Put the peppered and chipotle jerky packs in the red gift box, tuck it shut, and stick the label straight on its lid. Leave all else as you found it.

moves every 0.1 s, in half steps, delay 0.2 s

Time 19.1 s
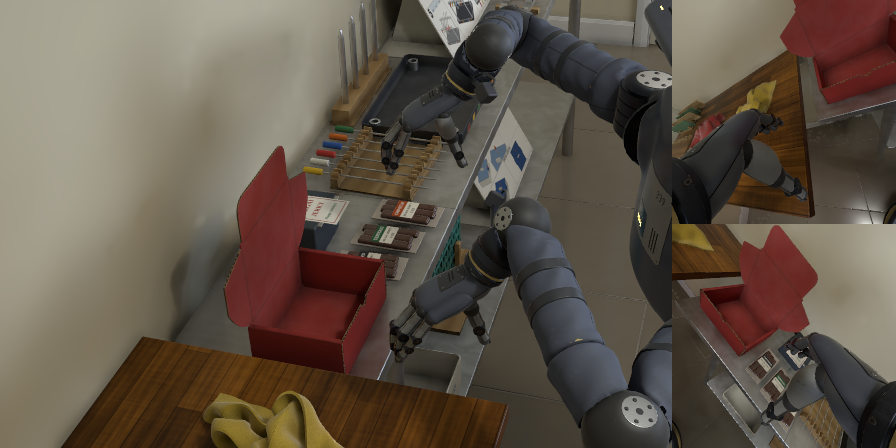C534 R519738638500600500400500497096t515488623i521606624m504606625r487607622l472604602e564717712 L518752543500600500600500503096t515512623i521394624m504394625r487393622l472396602e562724468

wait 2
Li501500500r500511501l500502501
Li502500500m501500500r500542494l502524507
Li502500500m502500500r502564467l506554496
Lr503552448l507561468
Lr502522455l504538454
Li501500500r501503476l502512463
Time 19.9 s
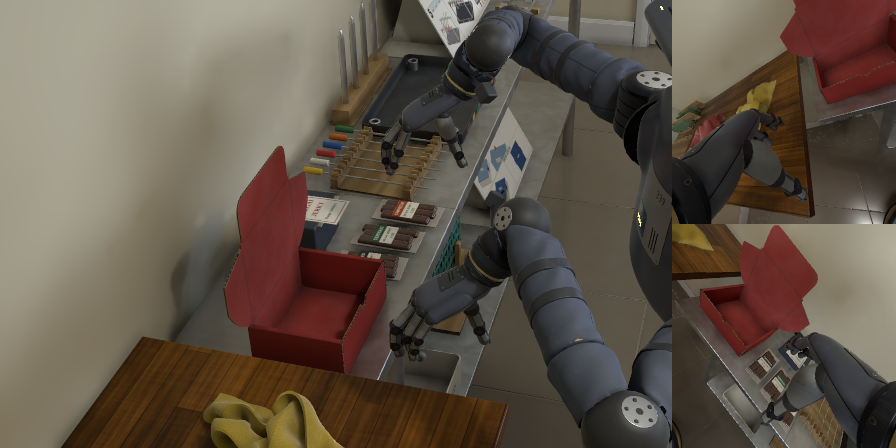C534 R519738638500600500400500497096t515488623i521606624m504606625r487607622l472604602e564717712 L518752543500600500600500503096t515512623i523394624m505394625r488449603l476437606e562724468

Ll500500486
Lr500501497l501500498
Lr500500498l501500498
Ri501500500r500489501l500498501
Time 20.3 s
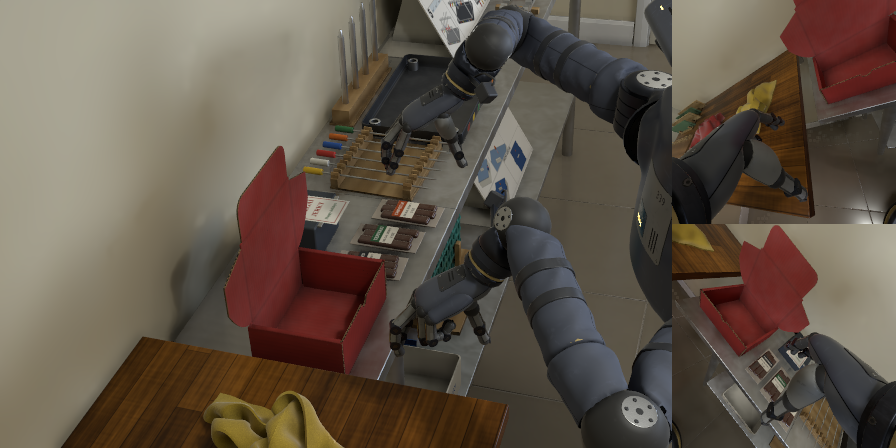C534 R519738638500600500400500497096t515488623i521606624m504606625r487607622l472604602e564717712 L518752543500600500600500503096t515512623i524395624m506394625r490460567l479461563e562724468

Ri502500500m501500500r500458494l502476507
Rm502500500r502436467l506446496 Ll500500499
Rm502500500r503449447l507439468 Ll500500499
Ri501500500r502476456l504462454
Rl502488463
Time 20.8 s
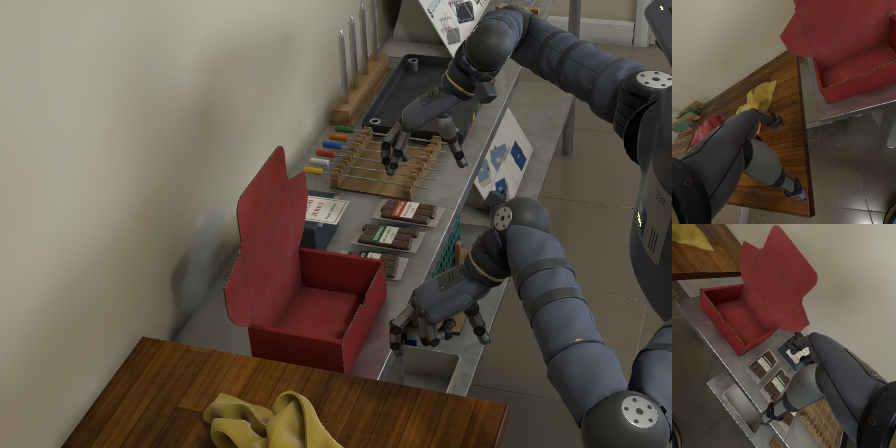C534 R519738638500600500400500497096t515488623i523605624m505606625r488550603l476563606e564717712 L518752543500600500600500503096t515512623i524395624m506394625r490460566l479461561e562724468

Rl500500483
Rr500501495l501500494
R500496500r500500498 L500496500
R500486500r500500498e500486500 L500486500e500486500
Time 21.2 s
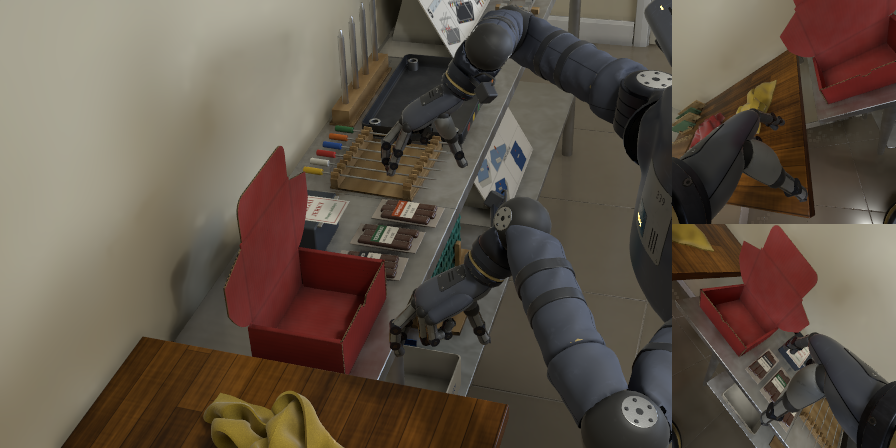C534 R519738638500600500400500497096t515488623i524605624m506606625r490539570l478539561e564717712 L518752543500600500600500503096t515512623i524395624m506394625r490460566l479461560e562724468

R500474500r500500499e500472500 L500474500e500472500
R500464500e500462500 L500464500e500462500
R503454500e500456500 L503454500e500456500
R500444500e497450497 L502444499e497450500
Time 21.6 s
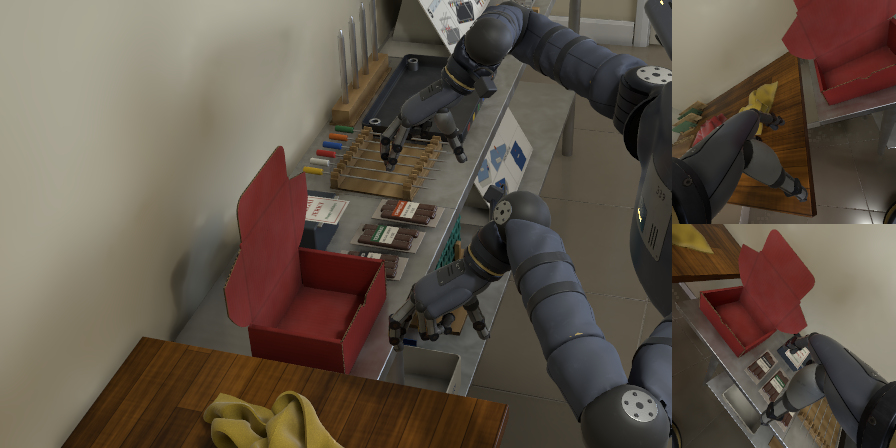C534 R519734638500600500400500497096t515488623i524605624m506606625r490540567l479539559e564712712 L517748543500600500600500503096t515512623i524395624m506394625r490460566l479461560e562719468

R500446500e497454497 L500446500e498452501
R500462500e500464500 L500462500e498464501
R500470500e500468500 L500468500e500470500
R500464500e500464500 L500464500e500464500
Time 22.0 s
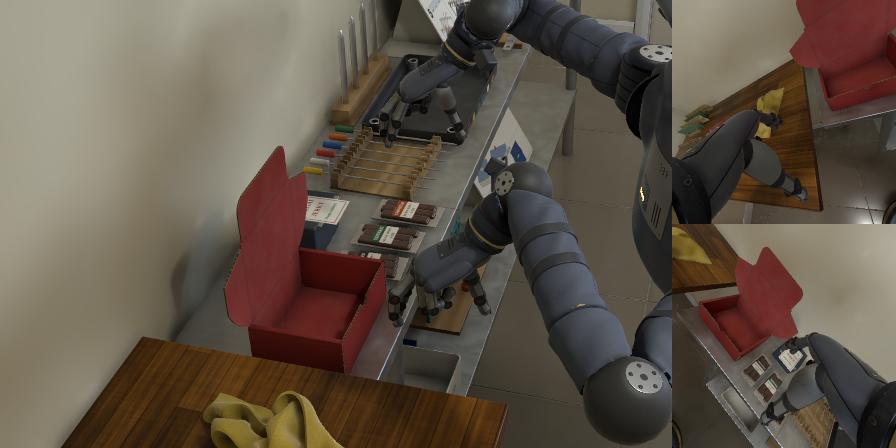C534 R519723638500600500400500497096t515488623i524605624m506606625r490540567l479539559e563702712 L518736543500600500600500503096t515512623i524395624m506394625r490460566l479461560e562709468

R502466499e500466500 L500466500e498464501
R502472499e500470500 L500472500e500470500
R500468500e500468500 L500468500e500468500
R500466500e500466500 L500466500e500466500
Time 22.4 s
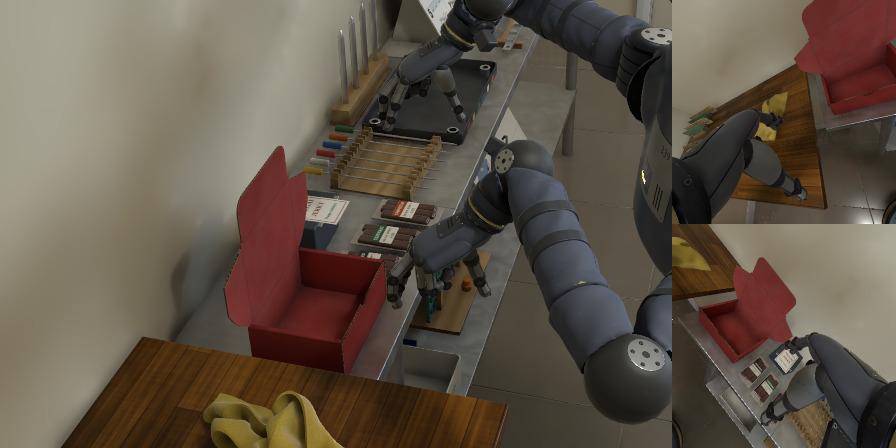C534 R519716637500600500400500497096t515488623i524605624m506606625r490540567l479539559e563695712 L518729543500600500600500503096t515512623i524395624m506394625r490460566l479461560e562702468

R501468502e500468500 L500468500e500468500
R501462502e500462500 L500464500e500462500
R500458500e500456500 L501456502e500456500
R500458500e500456500 L501458502e500456500
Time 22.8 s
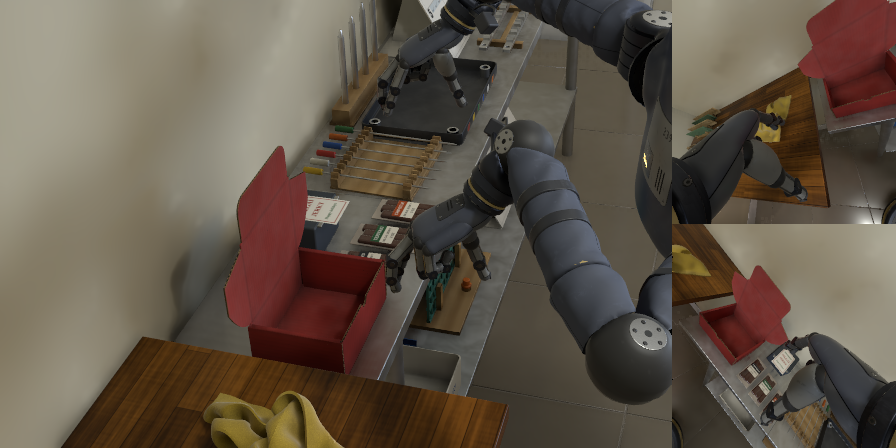C534 R519708638500600500400500497096t515488623i524605624m506606625r490540567l479539559e563687712 L517722543500600500600500503096t515512623i524395624m506394625r490460566l479461560e562694468

R500466500e503460503 L500466500e502460499
R500478500e503470500 L500478500e502472499
R500490500e501488502 Le502488499
hold
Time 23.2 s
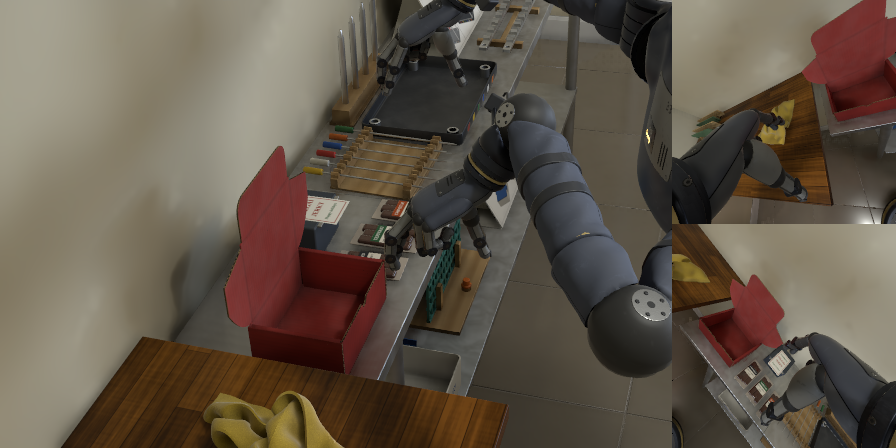C534 R519700638500600500400500497096t515488623i524605624m506606625r490540567l479539559e564678712 L517713543500600500600500503096t515512623i524395624m506394625r490460566l479461560e562685468

L499498498
hold
hold
B500500499
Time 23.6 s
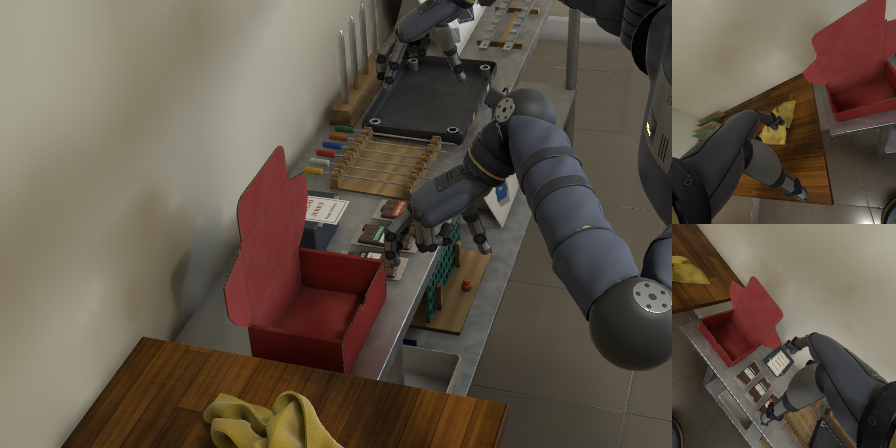C534 R519700638500600500400500497096t515488623i524605624m506606625r490540567l479539559e564678712 L517713543500600500600500503096t515512623i524395624m506394625r490460566l479461560e562685467

B502500490
B505500473
L498500504 B507500456
R498502507 B509500448
B509500451
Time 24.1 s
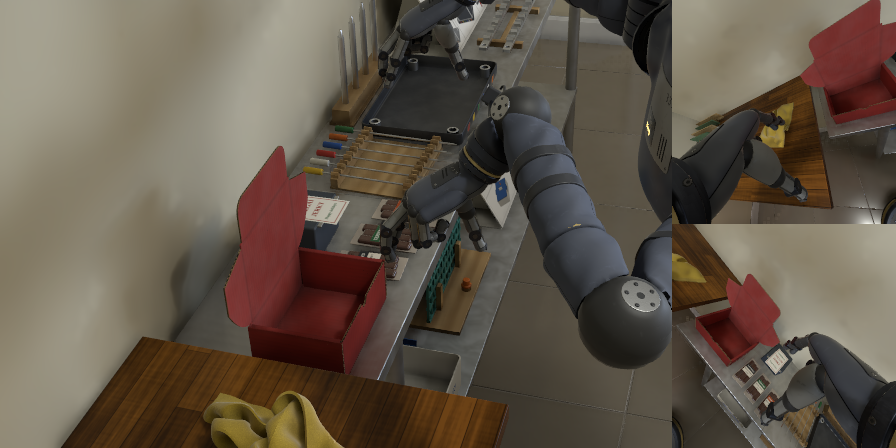C534 R520699643500600501400500502096t515488623i524605624m506606625r490540567l479539559e571678717 L514713548500600500600500498096t515512623i524395624m506394625r490460566l479461560e552685473

B506500463
L502498496 B503500481
R504496492
L502498493
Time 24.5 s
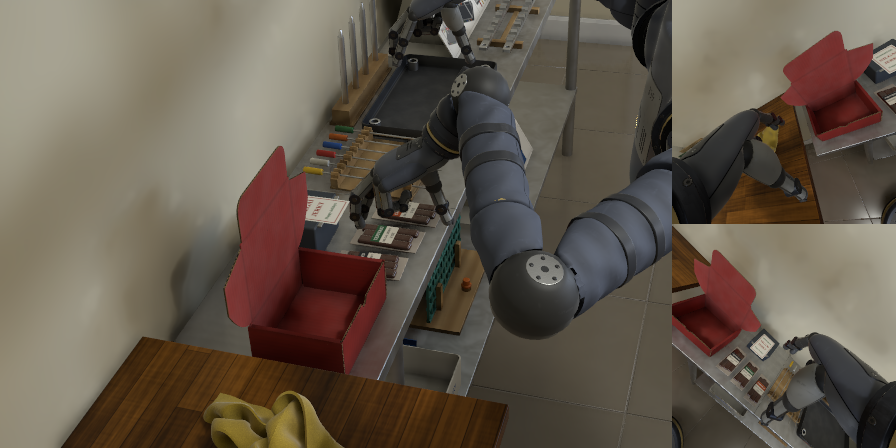C534 R525700658500600500401500515096t515488623i524605624m506606625r490540567l479539559e584678723 L506713566500600500599500485096t515512623i524395624m506394625r490460566l479461560e536685483

hold
hold
hold
hold
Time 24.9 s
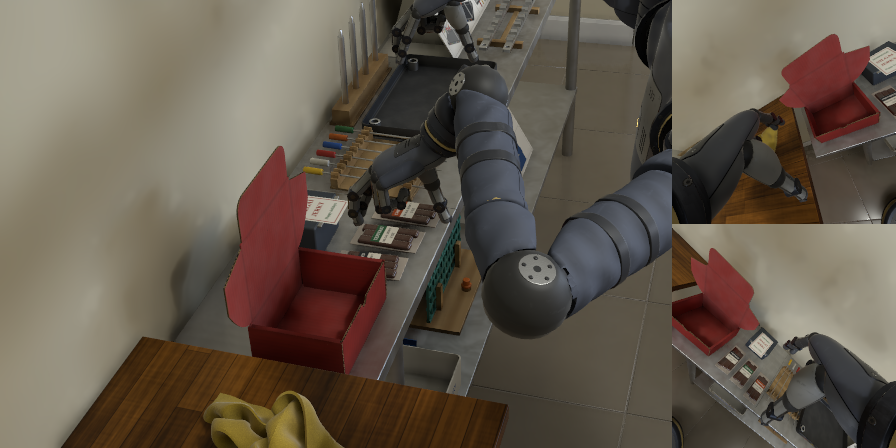C534 R525699657500600500401500515096t515488623i524605624m506606625r490540567l479539559e583678723 L506713564500600500599500485096t515512623i524395624m506394625r490460566l479461560e536685482

hold
hold
R499500498
R496504498500494497500
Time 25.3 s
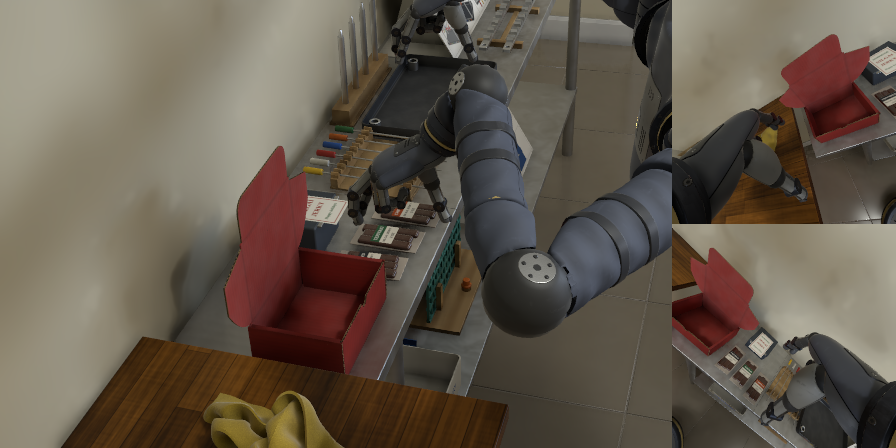C534 R525699657500600500401500515096t515488623i524605624m506606625r490540567l479539559e583678723 L506713565500600500599500485096t515512623i524395624m506394625r490460566l479461560e536685482

R490508498503488495500
R485514494504482492500
R478518489502476490500e480522491
R474524488504470489500e475530489
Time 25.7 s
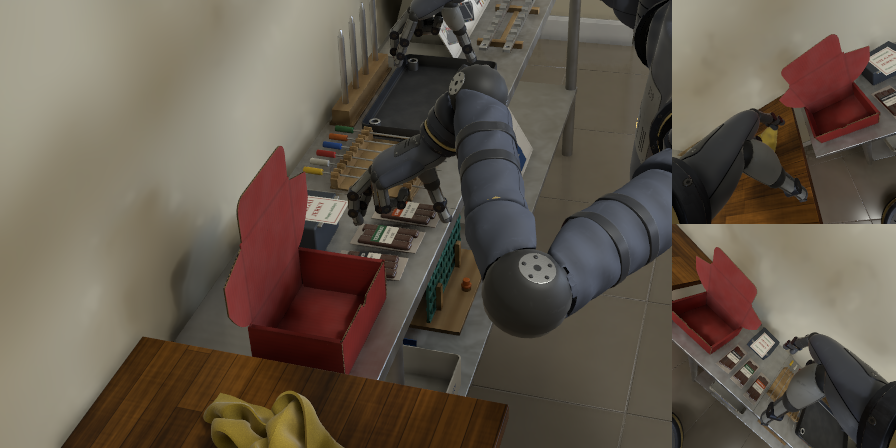C534 R524701657503600502400503509096t515488623i524605624m506606625r490540567l479539559e581679722 L506713565500600500599500485096t515512623i524395624m506394625r490460566l479461560e536685482

R469530487504464489500e476528486
R464536485503458487500e476530486
R462542485501454489500e473540483
R459550485500452490500e473546480
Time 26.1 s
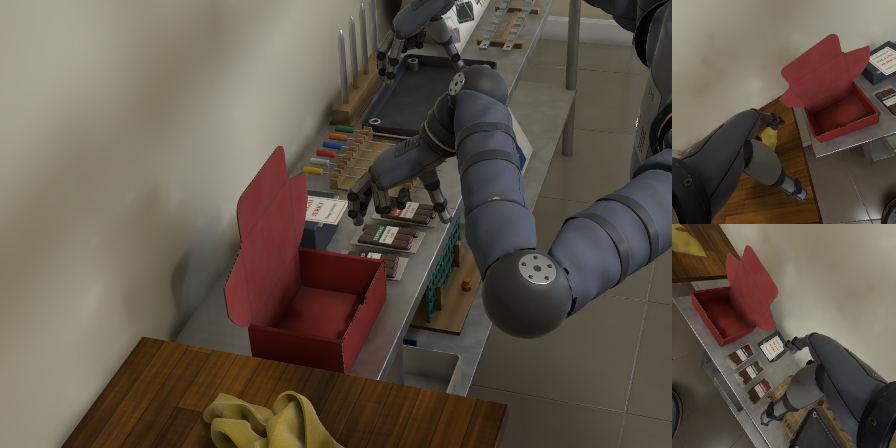C534 R518707654511599506402512484096t515488623i524605624m506606625r490540567l479539559e576686719 L506713565500600500599500485096t515512623i524395624m506394625r490460566l479461560e537685482

R456556484498450491500e475552479
R456560484496450495500e479552478
R458570483493450498500e480554475
R459574485493452501500e484556474
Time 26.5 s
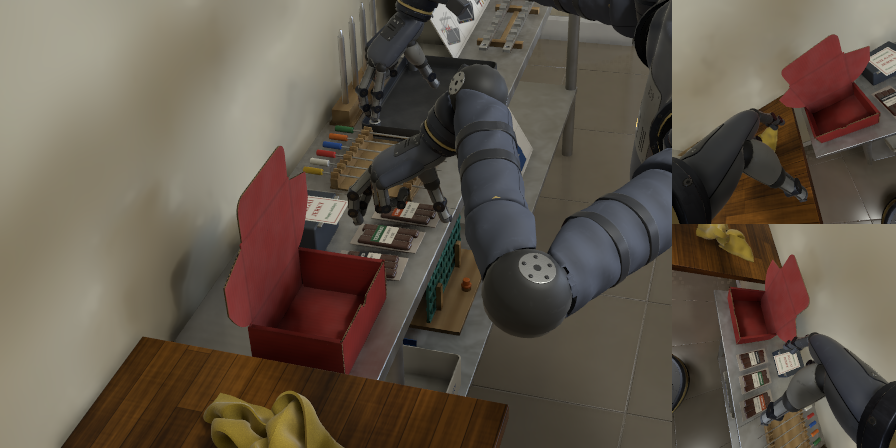C534 R509718651516598511416519449096t515488623i524605624m506606625r490540567l479539559e570696714 L506713565500600500599500485096t515512623i524395624m506394625r490460566l479461560e536685482

R462578485491454505500e488558473
R466580487489458506500e494558474
R471580487489462506500e496556473
R476578486491466508500e500550474
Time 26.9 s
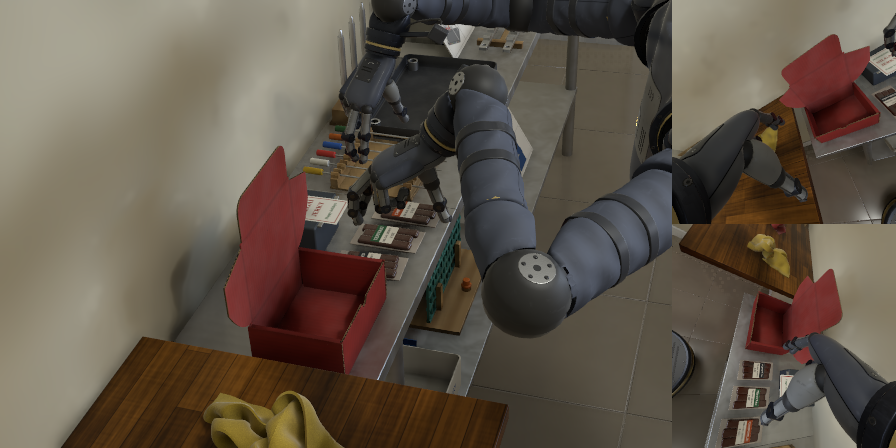C534 R499735648512599509440515422096t515488623i524605624m506606625r490540567l479539559e566709708 L506713565500600500599500485096t515512623i524395624m506394625r490460566l479461560e536685482

R481574487492470509500e501546476
R485566491492476509500e503542479
R489558493492480509500e506536482
R494548492494484508500
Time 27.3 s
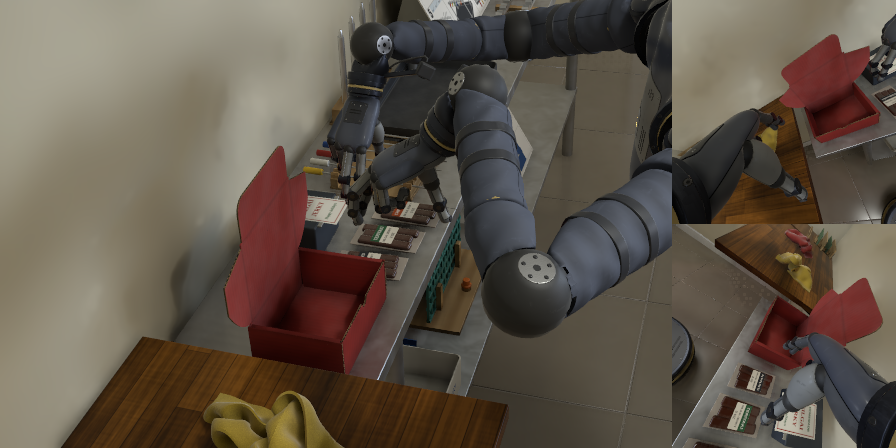C534 R494752645505600504460506408096t515488623i524605624m506606625r490540567l479539559e566719703 L506713565500600500599500485096t515512623i524395624m506394625r490460566l479461560e536685482

R496536495495490504500
R499522496497494503500
hold
R500500500
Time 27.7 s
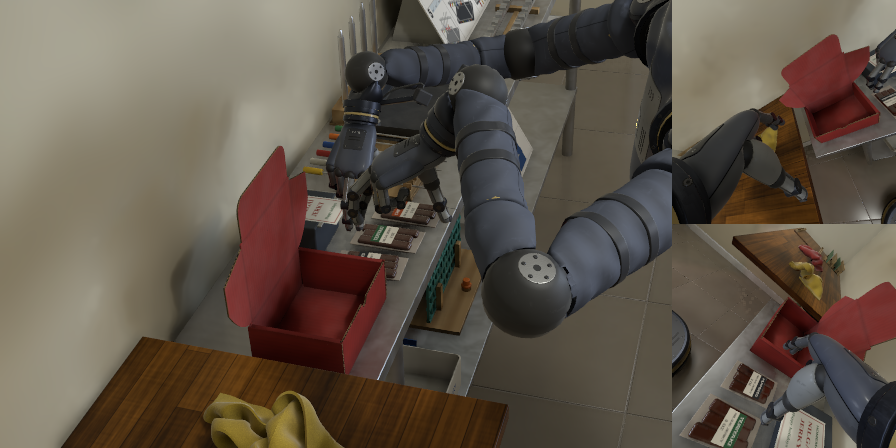C534 R492762643501600500470500405096t515488623i524605624m506606625r490540567l479539559e567724700 L506713565500600500599500485096t515512623i524395624m506394625r490460566l479461560e536685482

hold
hold
R501528502t500502501i500497501m500498500 L467524486500510500500t500498501i500503501m500502500
R503554503502500499500t500510501i500487501m500490500 L435548471500522500500t500490501i500512501m500510500
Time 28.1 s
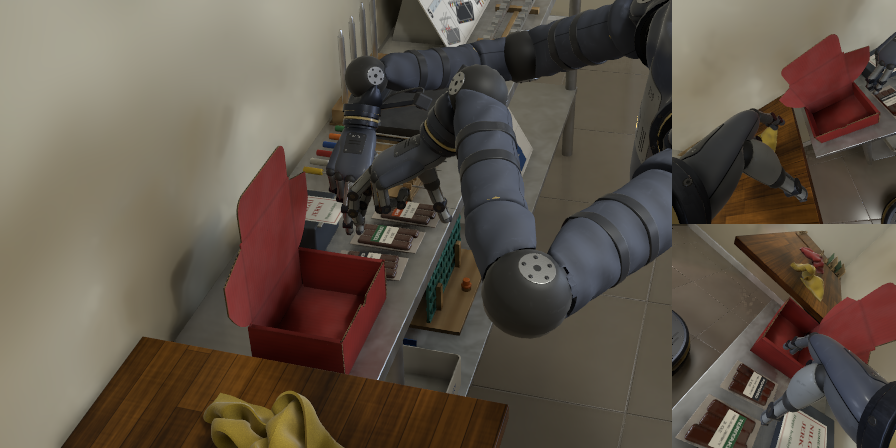C534 R492762643500600500471500404096t515488623i524605624m506606625r490540567l479539559e567724700 L506713565500600500599500485096t515512623i524395624m506394625r490460566l479461560e536685482

R501540502t500511501i500485501m500488500 L418562464500526500500t500489501i500515501m500512500
R499512498t500513501i500489500m500488500 L413566460501528502500t500487501i500512500m500512500
Rt500511500i500497500m500489500 L413566460501530502500t500488500i500510500m500512500
Rt500505500i500496500m500495500 L411566462501530502500t500488500i500511500m500512500
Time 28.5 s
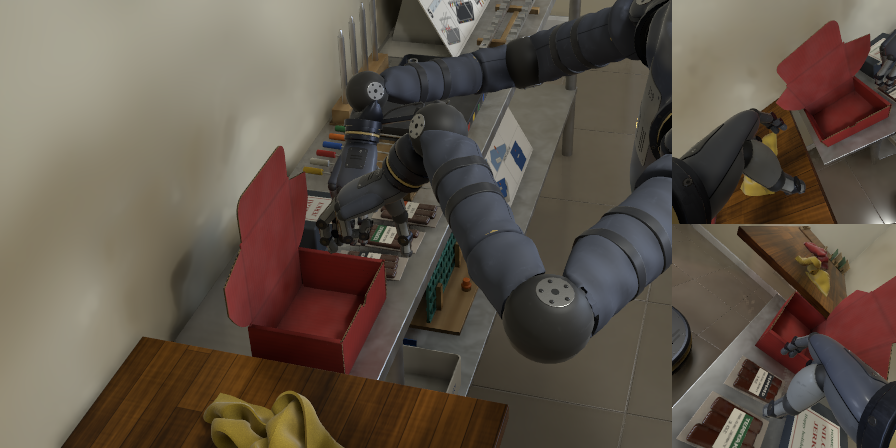C534 R493770643501600500471500404078t515499624i524591626m506594625r490540567l479539559e568727699 L490725558501600500594499467078t515501624i524409626m506406625r490460566l479461560e543691476

Rt500504500m500495500 L411566462501530502500t500488500i500511500m500512500
Rt500506500i500496500r500501499 L411566462501528502500t500488500i500511500m500512500
Rt500502500i500499500 L410566460500526503500t500490500i500512500m500512500e482518520
Rt500506500i500497500m500497500r500500499 L414564462500524503500t500491500i500512500m500512500e476518528
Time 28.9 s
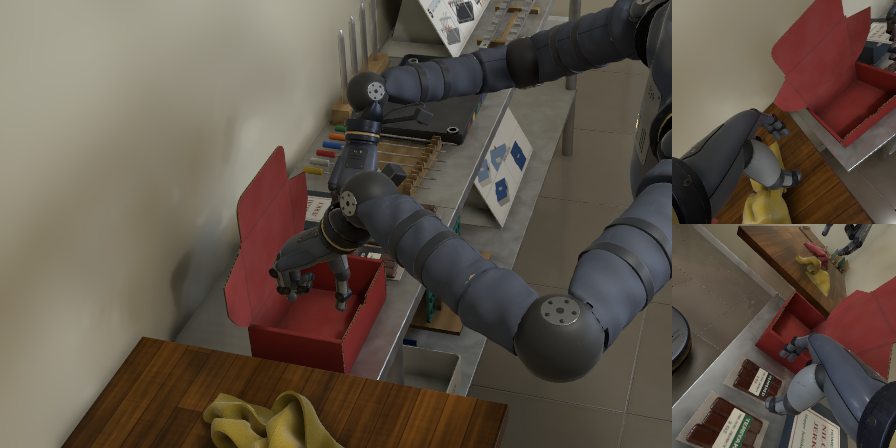C534 R493770643500600500471500404065t515507625i524587626m506587625r490540567l479539559e568727699 L470740550501600500584499446050t515486625i524422626m506421625r490460566l479461560e543697476

Rt500498500i500500499m501500500 L428552469501516502500t500491500i500506500m500505500
Ri500501500m500501500 L445540478t500492500i500504500m500505500
Rm500501500 L471522487500502503500t500496500m500504500
Ri500501500 Lt500499499i500503499m500502499
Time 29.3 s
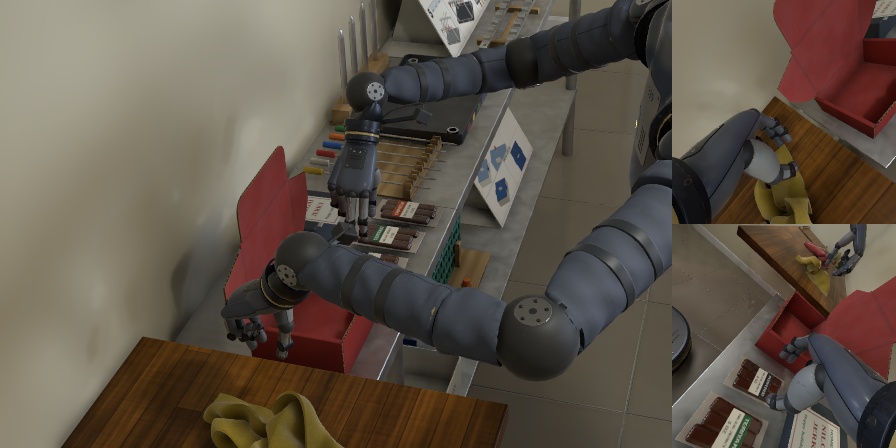C534 R493770643500600500471500404063t515508625i524586625m506586625r490540566l479539559e568727699 L454751543501600500577499437028t515475625i524433626m506431625r490460566l479461560e538700483

L500498500t500493498i499504499m500504499r500500499l500499498
Lt500499500i499500500m500501500r499500500l500499500
Li500499501r500500501
Lr500500501l500500501
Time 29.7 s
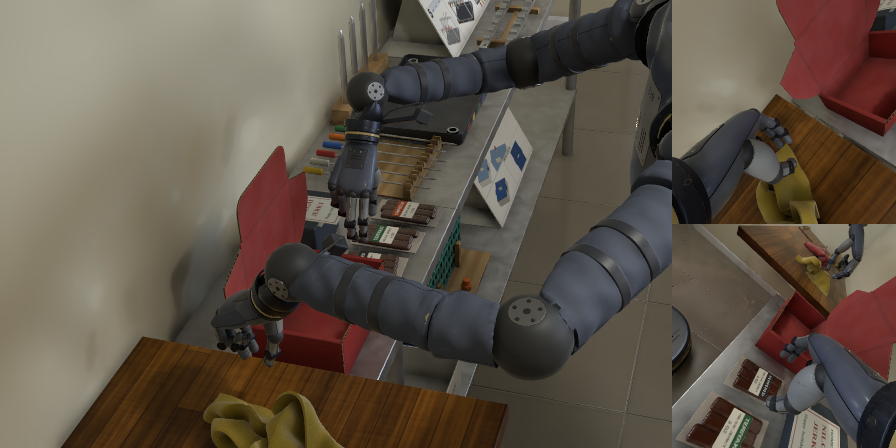C534 R493770643500600500471500404065t515507625i524587625m506587625r490540566l479539559e568727699 L454752542500600500577500436019t515470623i523436625m506435625r490460566l479461559e538701483

R501516502
R505546506
R505568506
R503576500 L500500500
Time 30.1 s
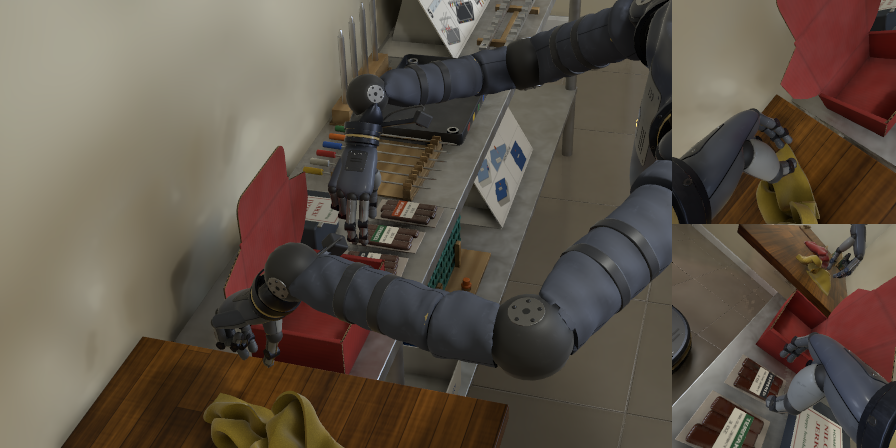C534 R493775644501600500471501404065t515507625i524587625m506586625r490540566l479539559e569728698 L453752542500600500577500436023t515472624i524435626m506435625r490460567l478461560e538701483

R500566497
R500548497
R502530499
R501514502
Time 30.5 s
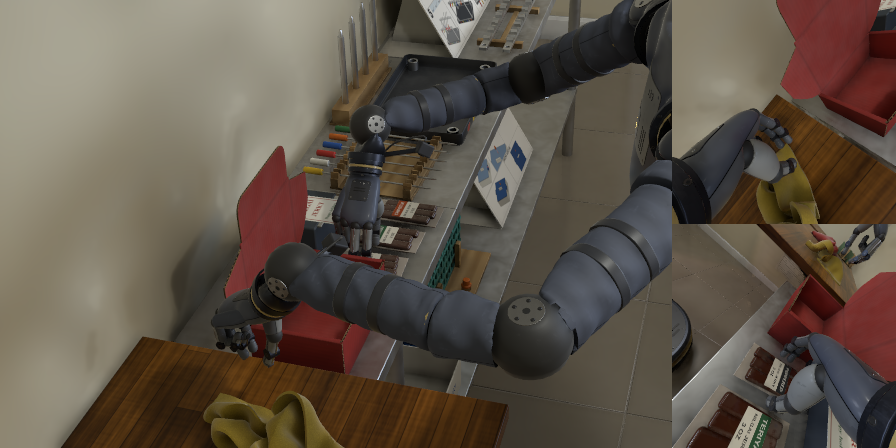C534 R493789644501600500471500404065t515507625i524587625m506587625r490540566l479539559e570733695 L453752542500600500577500436023t515472624i524435626m506435625r490460567l478461560e538701483

hold
R501504502
Rt500504500i500499500
hold
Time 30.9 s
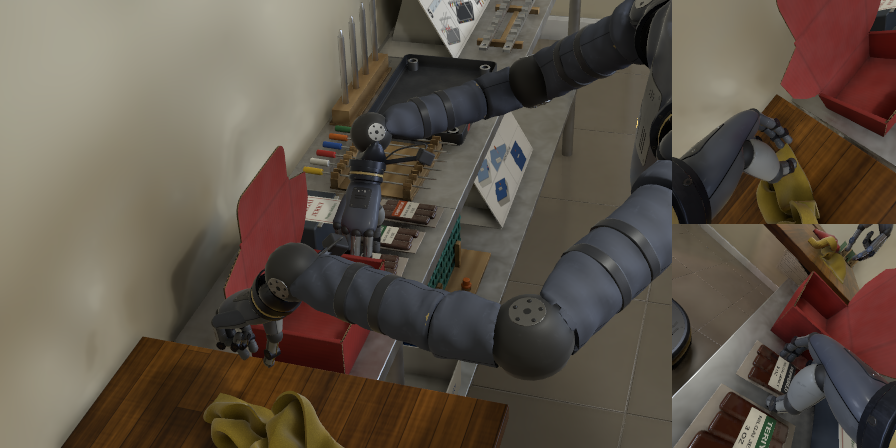C534 R493790644500600500471500404065t515507625i524587625m506587625r490540566l479539559e571734694 L454752542500600500577500436023t515472624i524435626m506435625r490460567l478461560e538701483

Rt500504500
Rt500504500
Rt500501500i500498500m500499500
Rt500506500i500495501m500496500r500500499l500501499
Rr500500497l500501498
Rt500506500m500496500l500500497
Ri500496500r500500497l500500498
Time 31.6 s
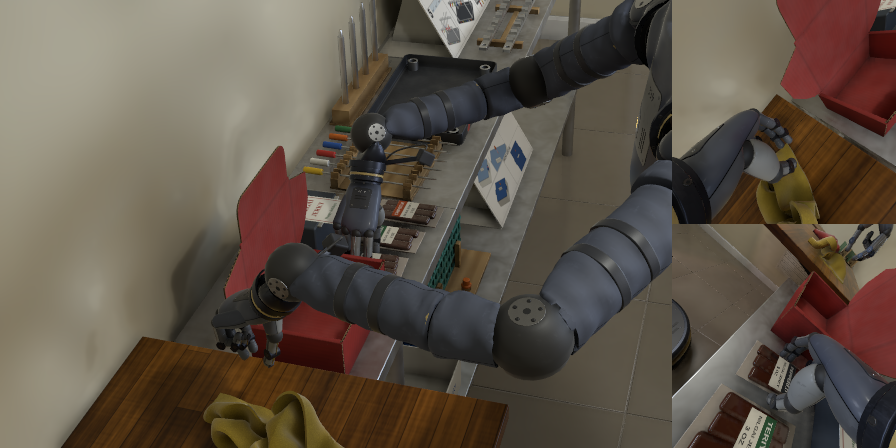C534 R493790644500600500471500404060t515511625i524586625m506586625r490540565l479539559e571734694 L454752542500600500577500436023t515472624i524435626m506435625r490460567l478461560e538701483

Rr500501498l500501498
Rr500501498
R500502503
R500490503
R503470503500502500500
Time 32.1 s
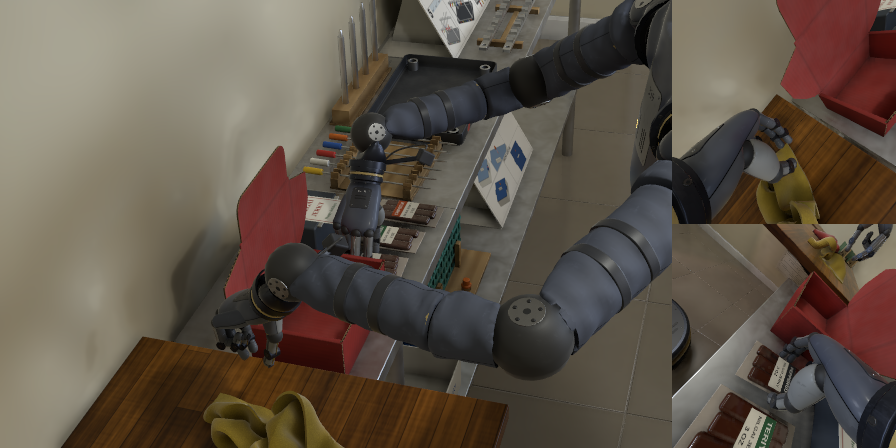C534 R493790644500600500471500404059t515512625i524586626m506586625r490541561l478540555e571734694 L454752542500600500577500436023t515472624i524435626m506435625r490460567l478461560e538701483

R506438501500518500500t501507499i499496499m500496499
R510414497500538500500t501508499i499495499r500501499l501500499
R504410483500550500500t501510499i499494500m500495500r500501498
R495420465500558500500t500512499i500493500m500494500l500500498
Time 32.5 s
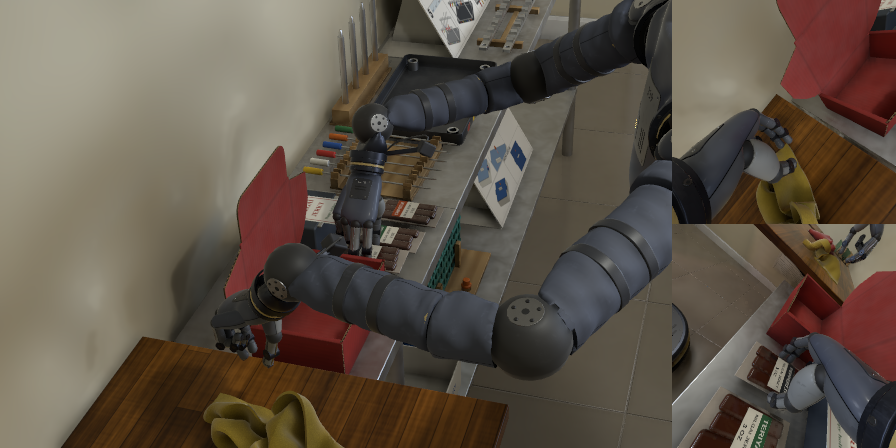C534 R494781644500600500461500408057t515512625i524584625m506584625r490541561l478541555e573731700 L453752542500600500577500436023t515472624i524435626m506435625r490460567l478461560e538701483

R482438450500562500500t500513499r500501498
R473454439500564500500t500514499i500492500m500493499r500501498l500501498
R466468434500566500500t501516498r500501498
R464478431500566500500
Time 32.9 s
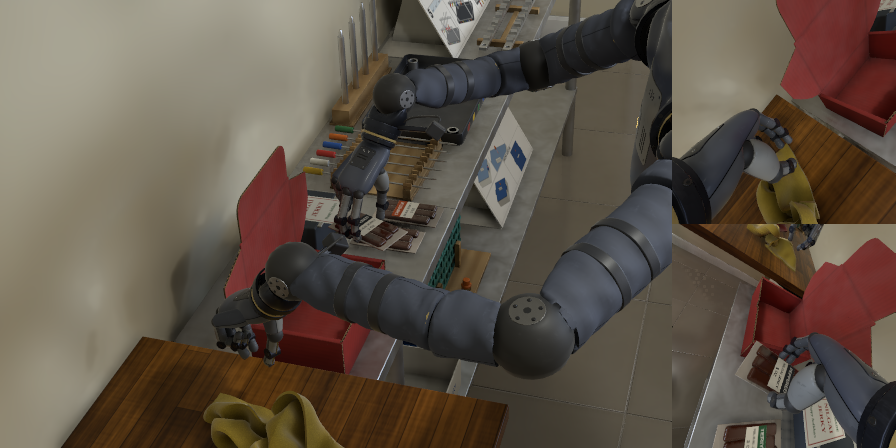C534 R492765636500600501425500433056t515513625i524583625m506584626r490542559l478541553e571730698 L454752542500600500577500436023t515472624i524435626m506435625r490460567l478461560e538701483

R463488430500564500500i499492499m500492499r499501498l500500499
R461496428500564500500
R460504427500564500500
R457512426500564500500
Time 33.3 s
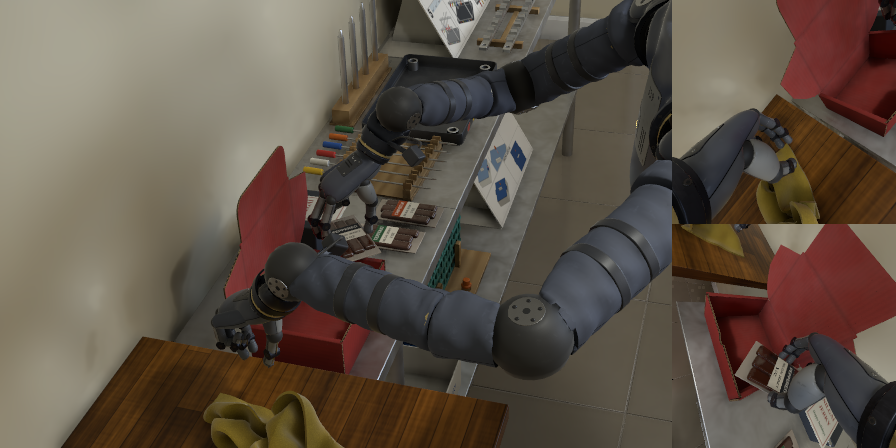C534 R484761621500600500403500477055t515513625i524583626m507584626r490543557l478542552e560734680 L453752542500600500577500436023t515472624i524435626m506435625r490460567l478461560e538701483

R460524432502562499500
R464530441502554499500
R481522464501532502500
hold
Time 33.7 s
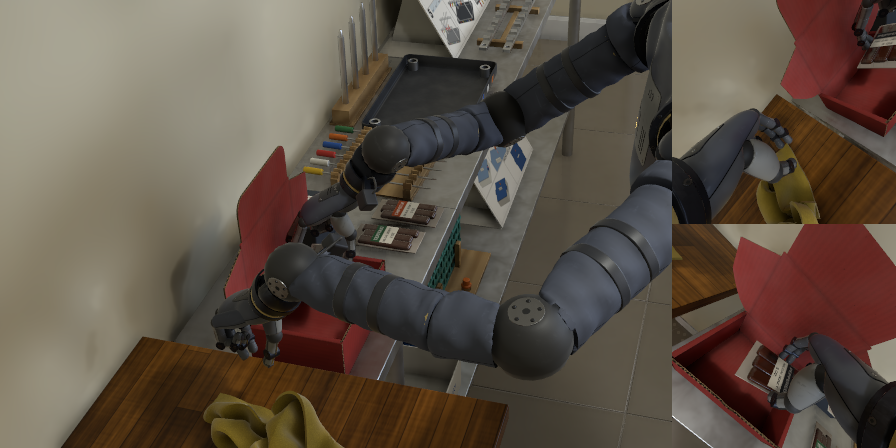C534 R474764605501600500403501524055t515513625i524583625m507584626r489543556l478541551e551734655 L453752542500600500577500436023t515472624i524435626m506435625r490460567l478461560e538701483

hold
hold
hold
hold
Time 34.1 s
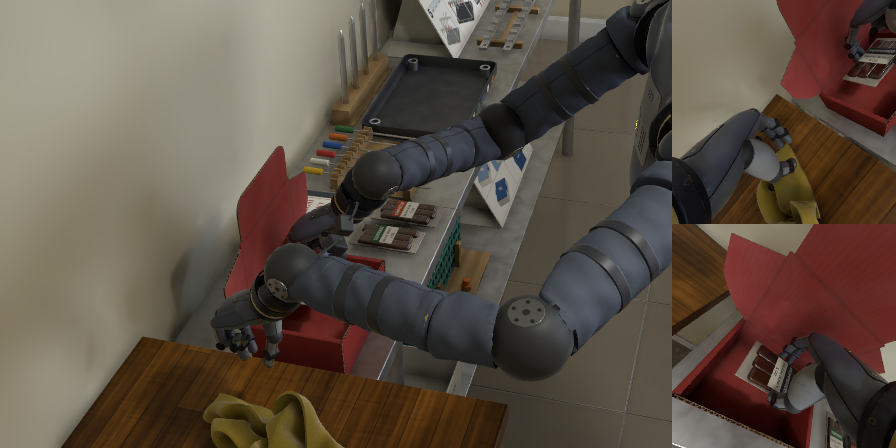C534 R473766603500600500406499533055t515513625i524583625m507584626r489543556l478541551e551734653 L453752542500600500577500436023t515472624i524435626m506435625r490460567l478461560e538701483

hold
R500502500
hold
hold
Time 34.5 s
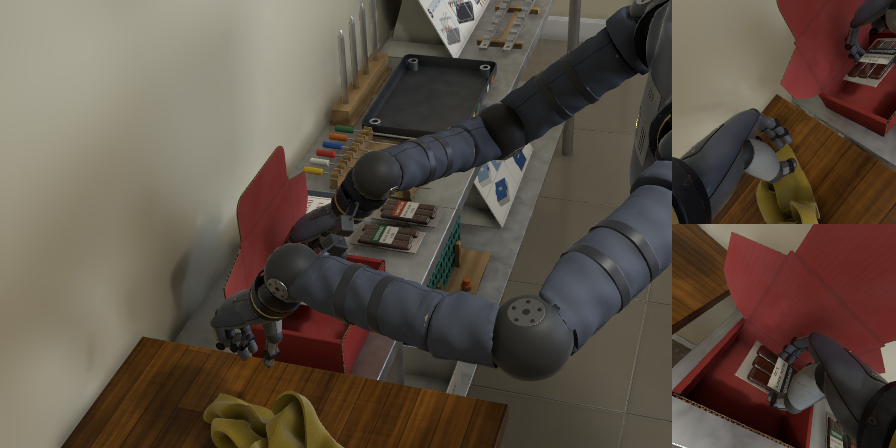C534 R473766602500600500406500533055t515513625i524583625m507584626r489543556l478541551e551734653 L453752542500600500577500436023t515472624i524435626m506435625r490460567l478461560e538701483

hold
R502538499e504506502
R502578499
R501590502
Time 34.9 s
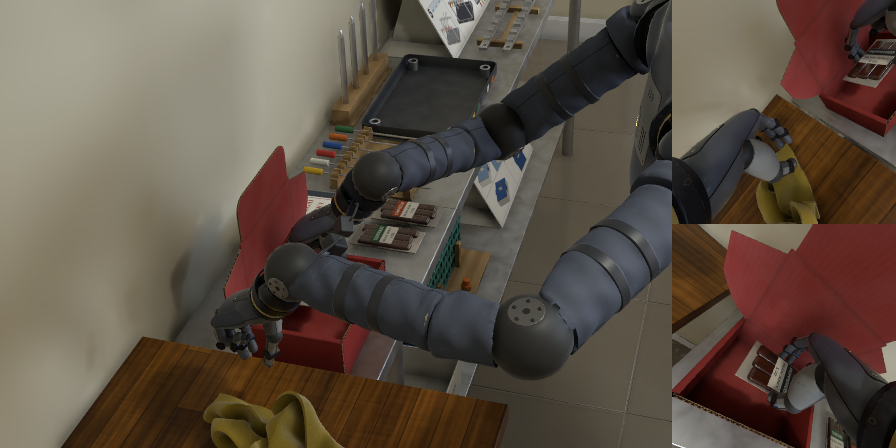C534 R473767602500600500405499533055t515513625i524583625m507584626r489543556l478541551e552735653 L453752542500600500577500436023t515472624i524435626m506435625r490460567l478461560e538701483

R502580499
R503558500500502500500
R501534502
R498514501
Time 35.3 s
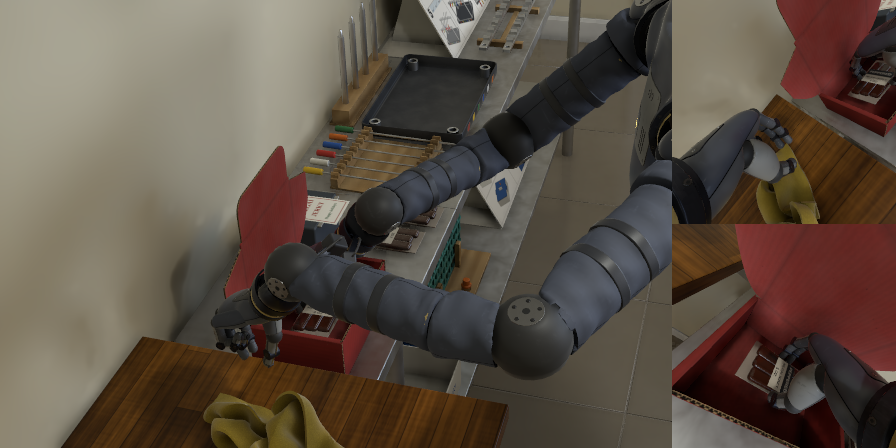C534 R473786602500600500406500533055t515513625i524583625m507584626r489543556l478541551e555739650 L453752542500600500577500436023t515472624i524435626m506435625r490460567l478461560e538701483

R500508500t501511499i499494500m499494499
Rt500504500i500498500m500498500
Rt500499500i500501500m500501500
R501506502t500498500i500502500m501503501
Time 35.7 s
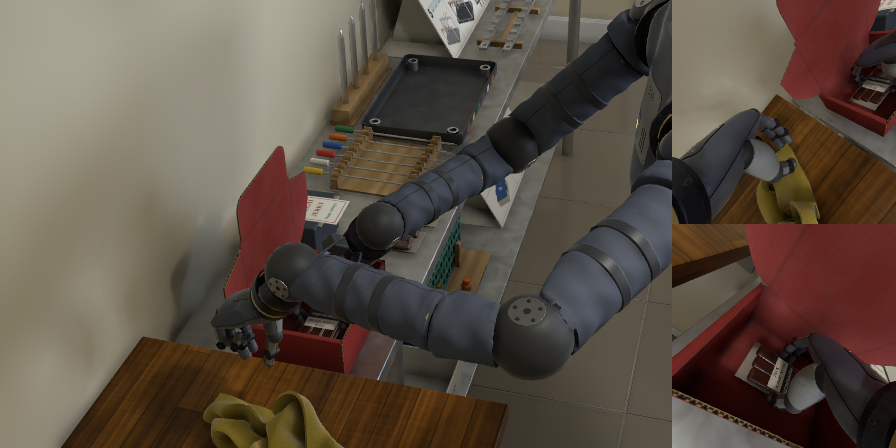C534 R473789602500600501406499533056t515513625i524583625m506583625r489543556l478541551e556740650 L454752542500600500577500436023t515472624i524435626m506435625r490460567l478461560e538701483

Rt500497500i500504500m500504500
Rt500496500i500505500m500505500
Rt500492500i500507500m500507500r500498503l500499502
R500502500m500504500r500499503l501498506
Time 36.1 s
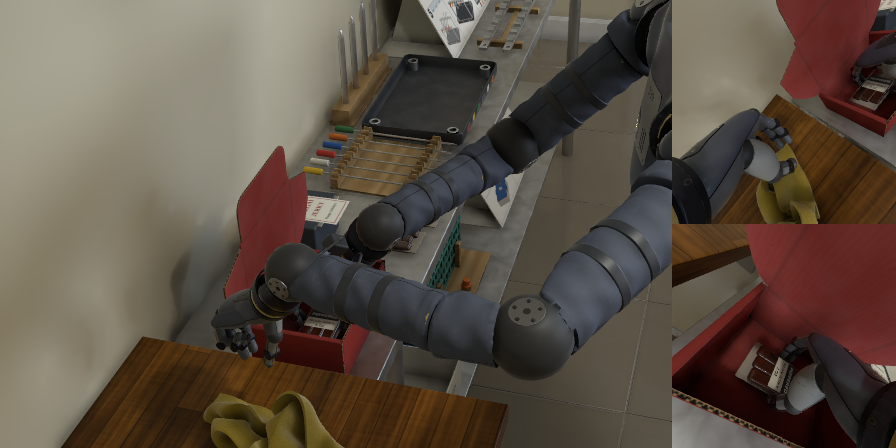C534 R473789602500600501406500533064t515509625i524587625m506588625r489543556l478541551e556740650 L453752542500600500577500436023t515472624i524435626m506435625r490460567l478461560e538701483

Rt500496500i500501500m500501500r500498506l501498505
Rt500500499i500498500m500498500r500499503l500500502
Rt500501500r500500502l500500502
Rr500500502
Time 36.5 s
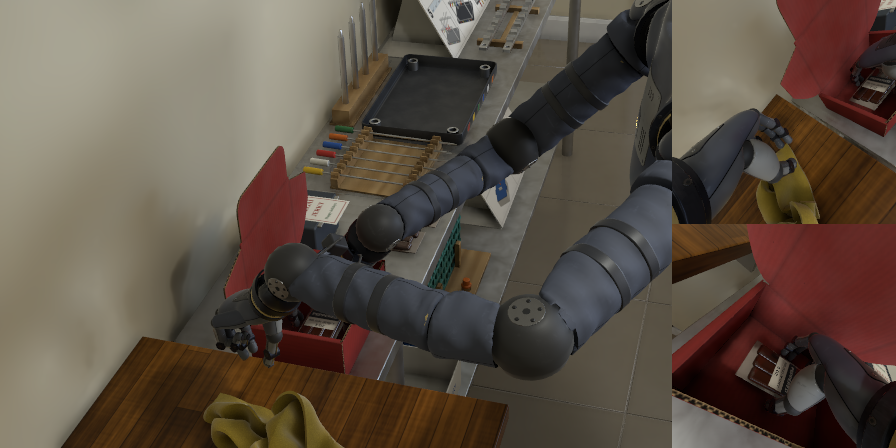C534 R473790602500600501406500533072t515504624i524590625m506590626r490541562l478540556e556740650 L453752542500600500577500436023t515472624i524435626m506435625r490460567l478461560e538701483

Rl501499503
Rr500500502l501500502
Rr500500502
hold
hold
R501498502r500499501
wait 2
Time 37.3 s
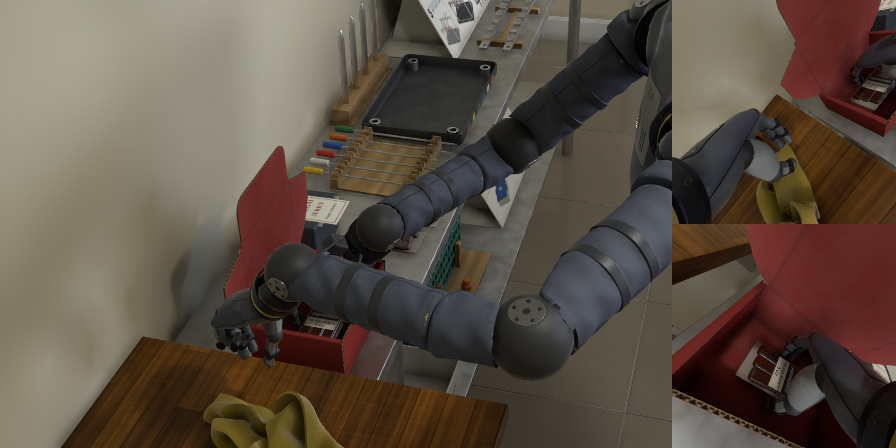C534 R473789602500600500406500533071t515504625i524590625m506590626r490541565l479539559e556740650 L453752542500600500577500436023t515472624i524435626m506435625r490460567l478461560e538701483

hold
R501470502
R504440505500496500500
R513426525500484500500e495488553
R528426550500470500500e504490587
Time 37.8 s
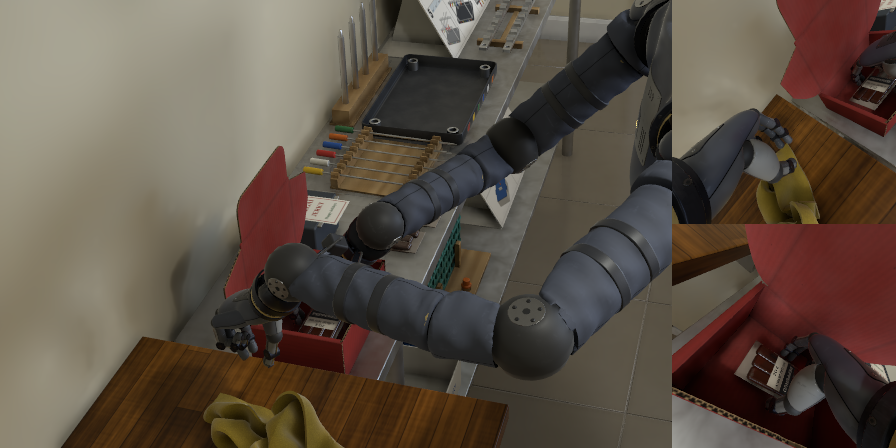C534 R473785603500600500406500533071t515504625i524590625m506590626r490540566l479539559e555739652 L453752542500600500577500436023t515472624i524435626m506435625r490460567l478461560e538701483

R539436572500460500500t500505500i500497500m500497499r500500499l500500499e522494611
R544450588499454498500t500501500i500499500m500499500r501500500l500499500
R548466595499450498500t500504500i500498500m500498500
R549476597500448500500t500499500i500501500m500501500r500500501l500500501
